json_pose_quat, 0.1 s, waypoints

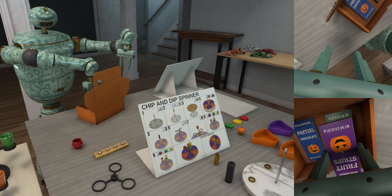R 547 -34 122, 0 1 -100, -3 -100 -1, 54. L 576 232 262, -5 -16 -99, -93 -34 10, 43. Base. Camera 1459 -819 617, -51 77 -39, 83 55 -1
{"right": {"position": [0.547, -0.034, 0.122], "rotation": [0.003, -1.000, 0.015, -0.001], "gripper": 0.054}, "left": {"position": [0.576, 0.232, 0.262], "rotation": [0.082, 0.819, -0.567, 0.027], "gripper": 0.043}, "base": [0.000, 0.000, 0.000]}

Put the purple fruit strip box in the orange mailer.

{"right": {"rotation": [0.002, -1.000, 0.013, -0.005], "gripper": 0.045}, "left": {"position": [0.614, 0.210, 0.265], "rotation": [0.090, 0.735, -0.668, 0.075]}}
